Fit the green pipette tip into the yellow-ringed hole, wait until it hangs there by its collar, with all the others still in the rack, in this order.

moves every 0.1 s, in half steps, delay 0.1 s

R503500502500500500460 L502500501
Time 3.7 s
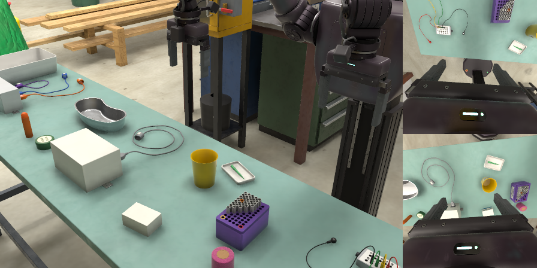C530 R490597512500600500570500429110e534531575 L575597444500600500430500571110e648529466

R509504502498494503460
R518512499494482505460e492498531 L503498502
R532526494488468509460e483502557
R547544490481456513460e470514575
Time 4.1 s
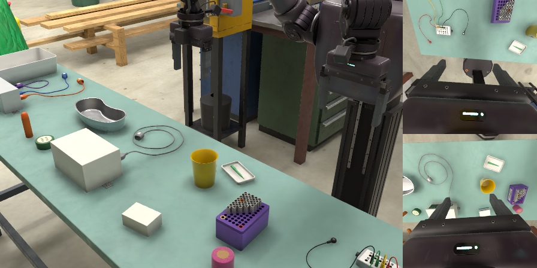C530 R492599512497600497577500436083e533530579 L575597444500600500430500571110e648529466

R555560486478448513460e455536578
R558570485476446509460e443560567
R555580486475448507460e440576558
R551584485476450505460e450576548
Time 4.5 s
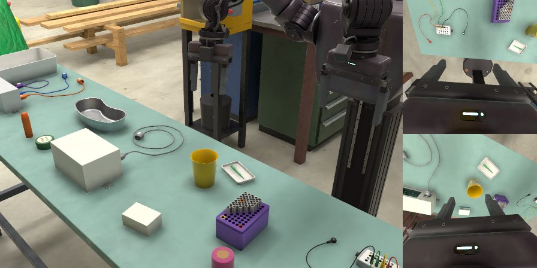C530 R504613508493597478595500470063e524537596 L575597444500600500430500571110e648528466

R549584487476452502468e458578541 L502500501
R550586490477454501500e464578536
R544590490476454499500
R540592492475454497500e477576525
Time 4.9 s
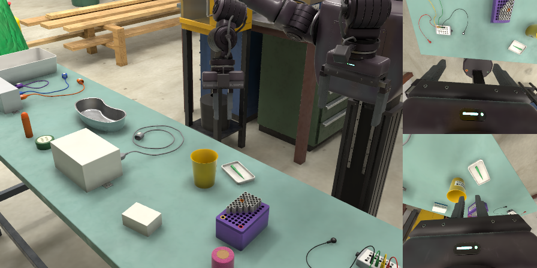C530 R514633505502592460600500506024e515554606 L575597444500600500430500571110e648529466

R534592495476454495500e481570519
R526590495478454493500e484568508
R517572497485464494500e487556498
R510550500491478496500
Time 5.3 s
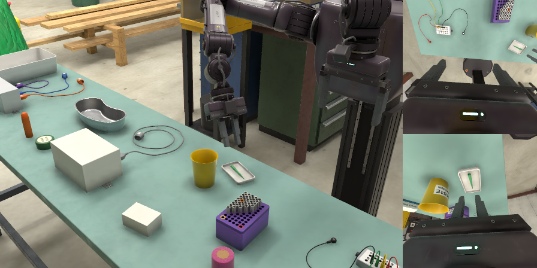C530 R521653503521584450592500539024e511570611 L575597444500600500430500571110e648529466

R506526502
R503510502
R503500502500500500500
hold
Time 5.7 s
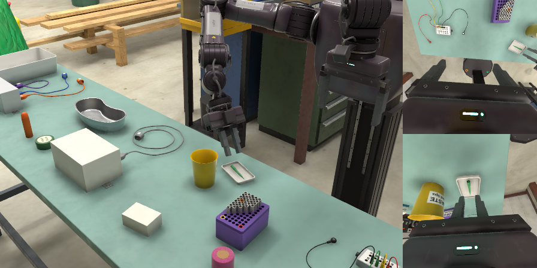C530 R521658503526582449589500545024e510574611 L575597444500600500430500571110e648528466

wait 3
R503498500
hold
R504498501
hold
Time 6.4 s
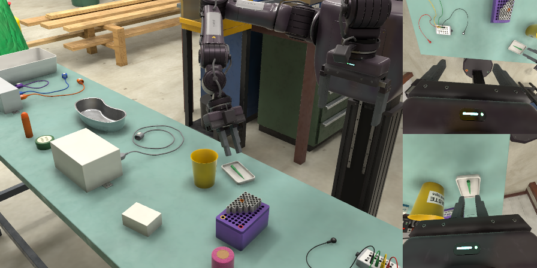C530 R521658503526582449589500545024e510574610 L575597444500600500430500571110e648529466

hold
R502506501
R503516500
R501528498
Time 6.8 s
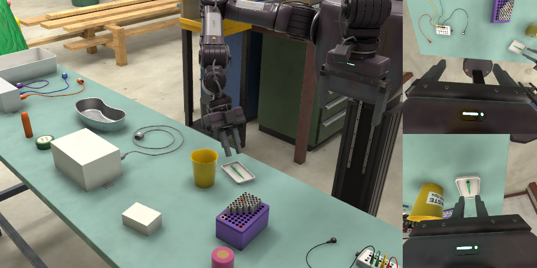C530 R521659503526582449589500545024e509575610 L575597444500600500430500571110e648529466

R501534498
R502534501
R502528501
R502520501500500500500
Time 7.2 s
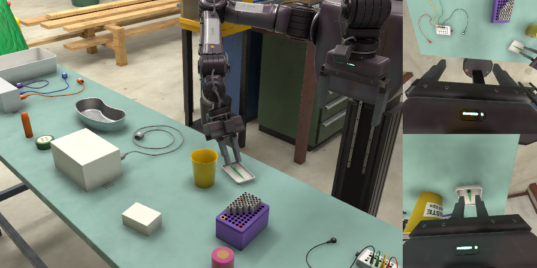C530 R521666503526582449589500545024e509577608 L575597444500600500430500571110e648529466

R503512500
hold
hold
R502498501500500500494
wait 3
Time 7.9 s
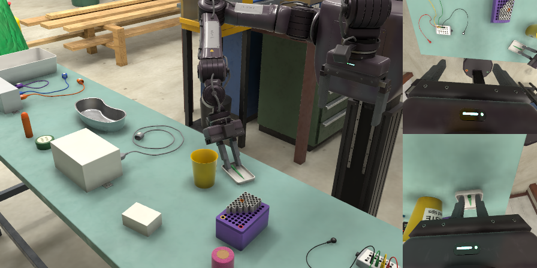C530 R521669503526582449589500545024e508579607 L575597444500600500430500571110e648528466

hold
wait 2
R502498501500500500494
hold
R502498501500500500496
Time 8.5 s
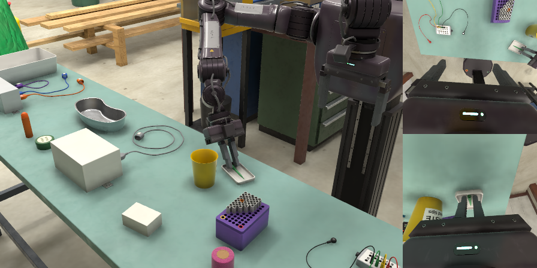C530 R521669503526582449589500545013e508579607 L575597444500600500430500571110e648529466

hold
R503500500500500500497
hold
hold
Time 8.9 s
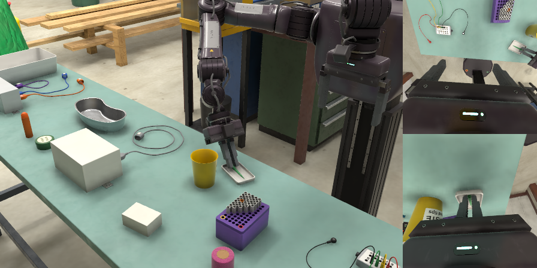C530 R521669503527582449589499545008e508579607 L575597444500600500430500571110e648529466

R503498502
R503492502
R502484501
R503468500
R503456500e503480502
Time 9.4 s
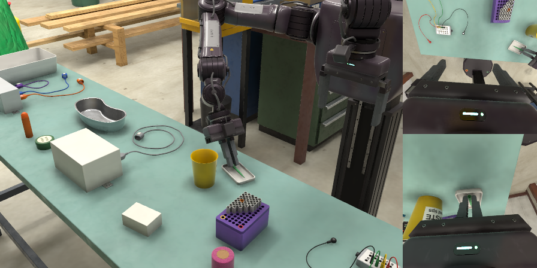C530 R521667503527582449589499545008e508578608 L575597444500600500430500571110e648529466

R503454500
R503458500
R502472501
R502484501
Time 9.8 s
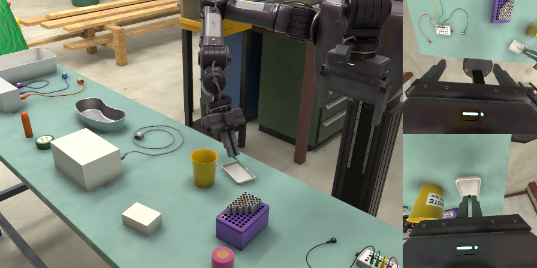C530 R521658503526582449589499545008e509575610 L575597444500600500430500571110e648529466

hold
hold
hold
hold
R503492502505488504500
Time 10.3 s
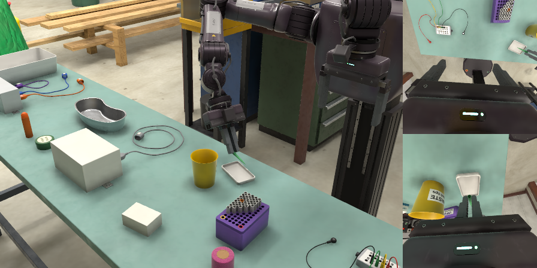C530 R521656503527582449589499545008e510574611 L575597444500600500430500571110e648529466

R503484502510476507500
R503478500515462511500
R502474497518450516500e503446418
R499470492519446519500
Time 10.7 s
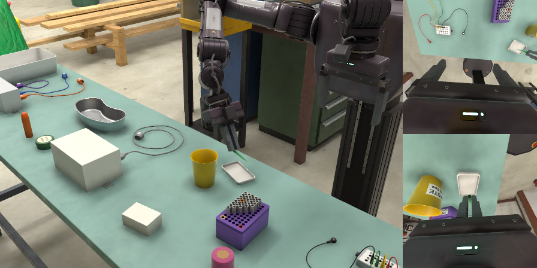C530 R521653504531586459580500560008e509570604 L575597444500600500430500571110e648529466

R495470489517446520500
R493472485513446522500
R491472478511446523500e528462409
R489472475509446524500e535466409
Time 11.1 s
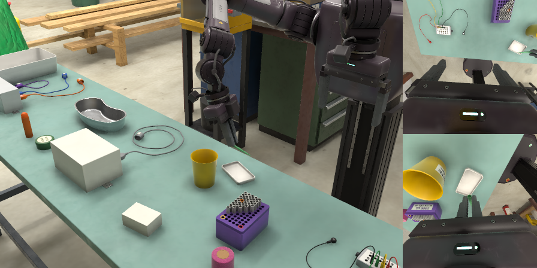C530 R520647501529594484549500587008e513557585 L575597444500600500430500571110e648529466

R487474471508446526500e540470415
R484476468505446526500e540478422
R483476463501446526500
R481476459498446526500e539484444
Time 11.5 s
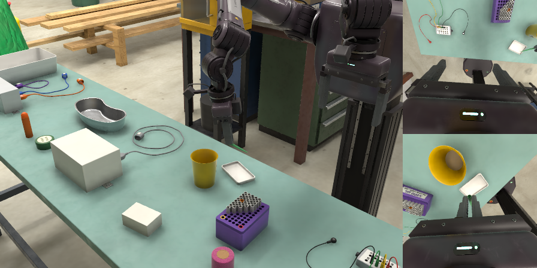C530 R517642494514599499509500600008e520550568 L575597444500600500430500571110e648528466

R481478459495446526500e532492454
R480480456494446525500e526494465
R480480453489446525500e516500475
R481482451488446523500e511500485
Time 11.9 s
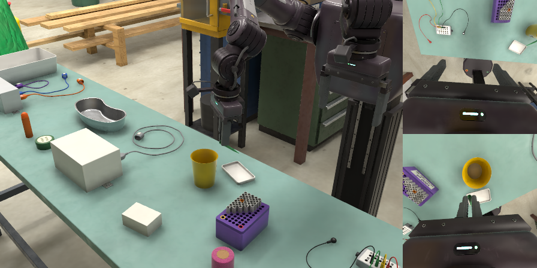C530 R512637484495600498468500595008e527547558 L575597444500600500430500571110e648528466

R481484451486446522500e503504492
R480484450483446520500e492508501
R481486451481448519500
R484488451478448516500
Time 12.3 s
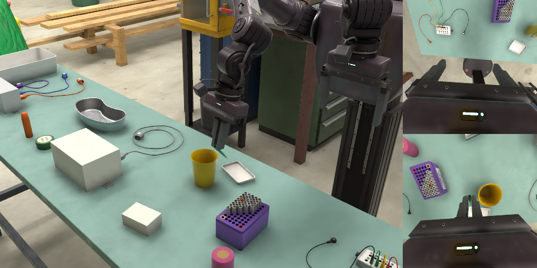C530 R507634473482597483432500573008e528547558 L575597444500600500430500571110e648528466

R487488451478446513500e477518521
R487490453477446511500e471528523
R486492458476446509500
R490494460472446507500
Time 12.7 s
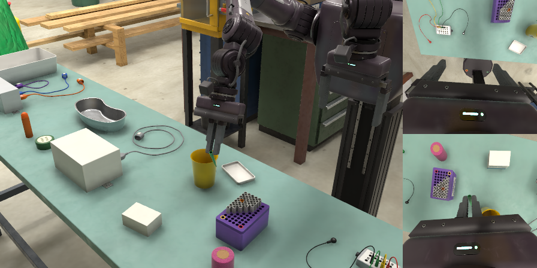C530 R504631461483590461408500540008e523550562 L575597444500600500430500571110e648529466

R493496462472446504500
R494498468474446501500
R496500472474446498500
R497502478474446495500
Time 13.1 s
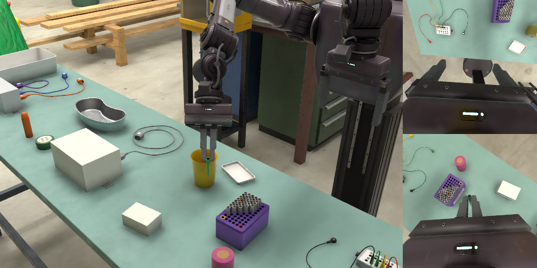C530 R501631453501580440400500499008e518556567 L575597444500600500430500571110e648529466

R499504484475444494500
R502506491476446492500
R502508497478452489500
R502508501484466491500
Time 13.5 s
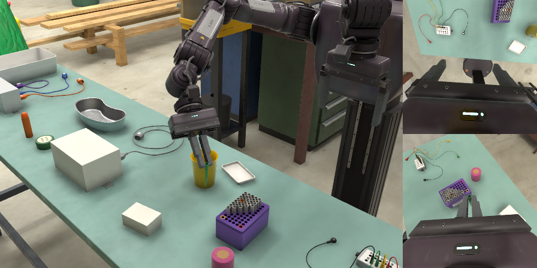C530 R501632448530568433409500459008e514566566 L575597444500600500430500571110e648529466

R499508504492482494500
R499504504497492498500
R503500502
hold
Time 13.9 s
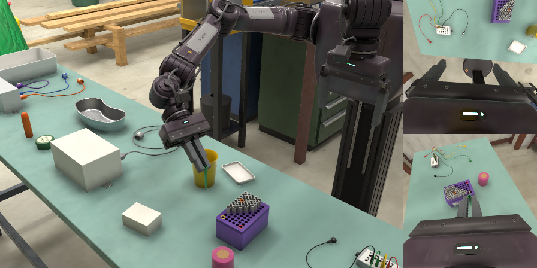C530 R500634448545561435418500443008e514573563 L575597444500600500430500571110e648529466

hold
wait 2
R502498504
hold
hold
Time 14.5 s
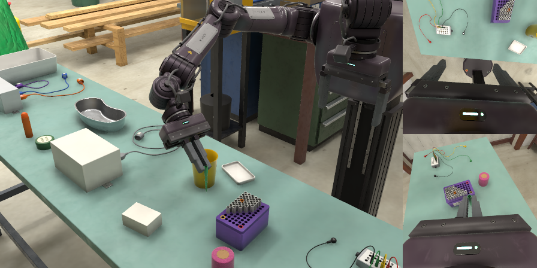C530 R500634448545561435418500443008e514573563 L575597444500600500430500571110e648529466

hold
R512498491
R521498475
R532500459
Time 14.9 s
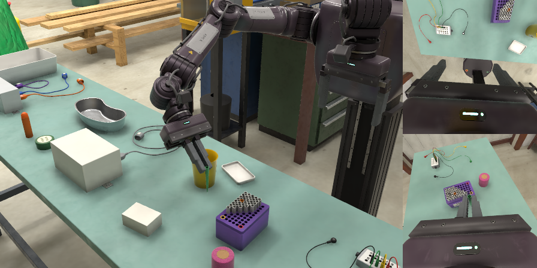C530 R501634447545561435418500443008e514573562 L575597444500600500430500571110e648529466

R538504448
R536514452
R530518463
R518518479
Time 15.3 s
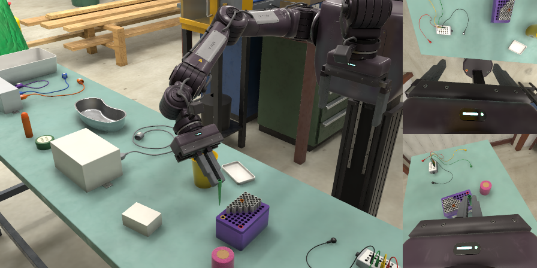C530 R508636436545561435418501443008e519577553 L575597444500600500430500571110e648529466

R508514493
hold
R502500504
hold
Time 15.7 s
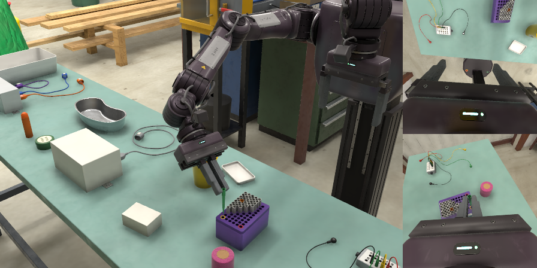C530 R510639434545561435418500443008e521579550 L575597444500600500430500571110e648529466

hold
R502500504
R502502504
R502506504
R502508504
R503508502
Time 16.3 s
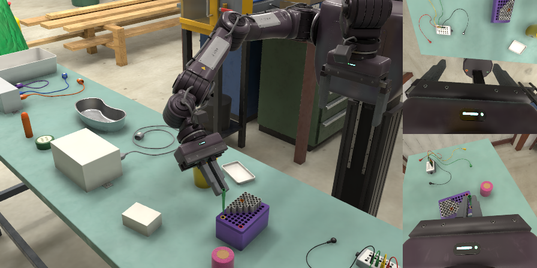C530 R510640434545561435418500443008e521580550 L575597444500600500430500571110e648529466

R503508502
R502510504
R502510504
R502510504
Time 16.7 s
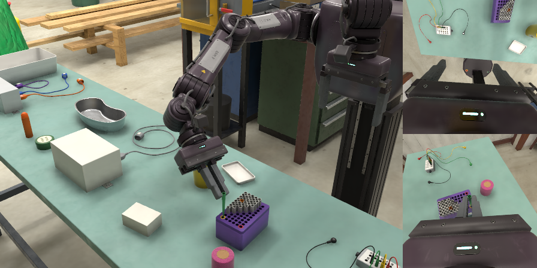C530 R510642434545561435418500443008e521581549 L575597444500600500430500571110e648529466

R502508504
R502508504
R502508501
R500510503
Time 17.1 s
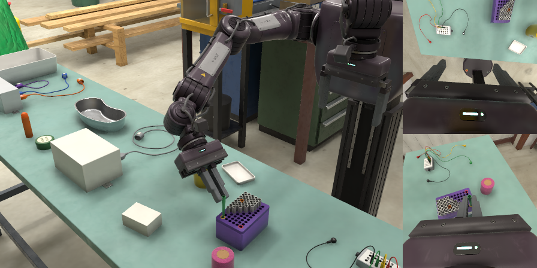C530 R510645434545561435418500443008e521583549 L575597444500600500430500571110e648529466

R502510504
R504510505
R502508504
R502508504
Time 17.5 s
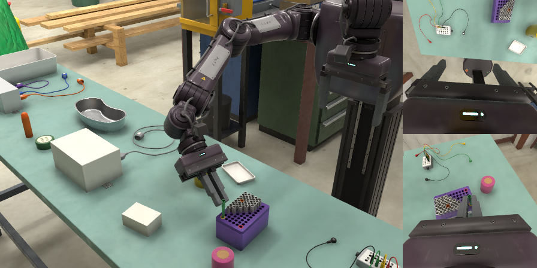C530 R510647434545561435418500443008e521584548 L575597444500600500430500571110e648529466

R503508502
R503508502
R502510504
R502510504
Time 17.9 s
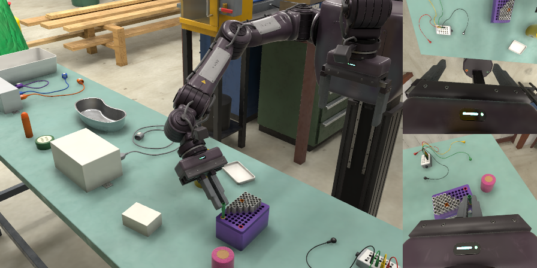C530 R510649434545561435418500443008e522586548 L575597444500600500430500571110e648529466

R502508504
R503508502
R503508502
R502508504
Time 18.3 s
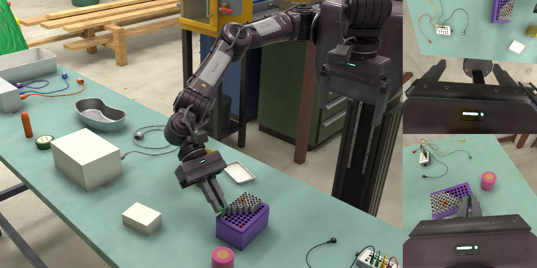C530 R510652434545561435418500443008e522588547 L575597444500600500430500571110e648529466

R502510504
R502508504
hold
hold
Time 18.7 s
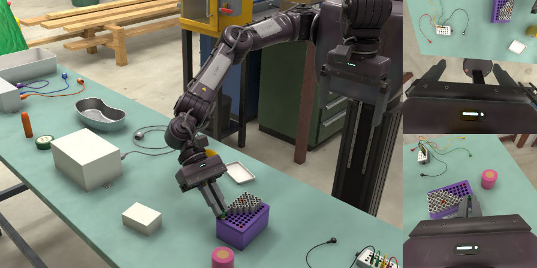C530 R510654434545561435418500443008e523589547 L575597444500600500430500571110e648529466

hold
hold
R502498507
hold
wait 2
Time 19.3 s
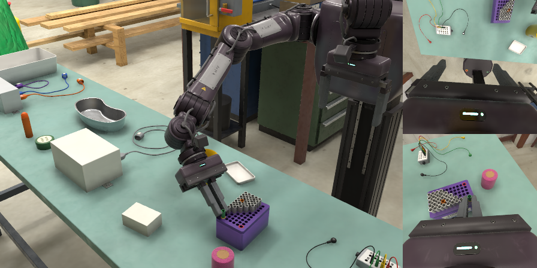C530 R510654434545561435418500443008e522589547 L575597444500600500430500571110e648529466

R502498504500500500505
hold
hold
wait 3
R500496507
